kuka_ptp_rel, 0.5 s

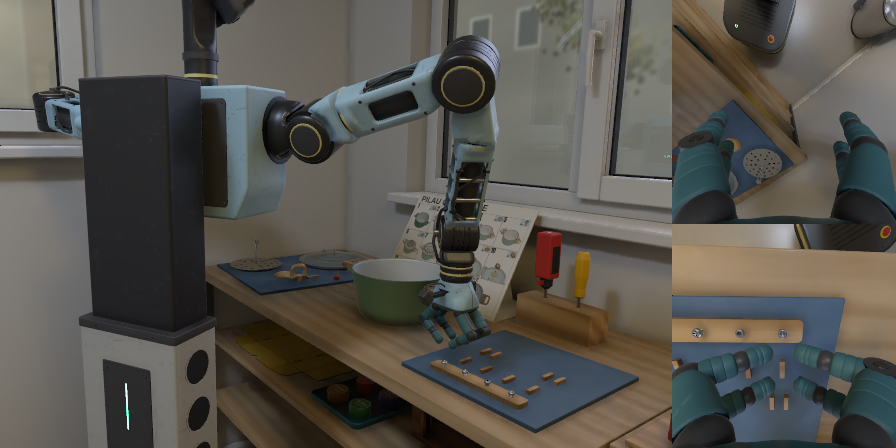R joints 20 115 -80 126 -106 30 141, 191 -464 49, 0 0 -100, 47 88 1, 17, tips 19 -17 109, 19 16 109, -19 17 109, -19 -17 109. L joints 134 80 -124 132 -78 93 158, 349 286 289, -1 0 -100, -30 95 0, 112, tips 19 66 131, 19 -66 131, -19 -66 131, -19 66 131. Torso joints 742. Base. Camera -799 -678 446, 89 42 -16, 42 -91 1

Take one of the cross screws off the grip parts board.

R: PTP_REL {A1 -0.08, A2 0.16, A3 -0.06, A4 -0.08, A5 0.60, A6 -0.30, A7 -0.56}
R: GRIP(17.6)
L: PTP_REL {A1 0.02, A2 -0.02, A3 0.01, A4 0.03, A5 0.02, A6 0.01, A7 0.05}
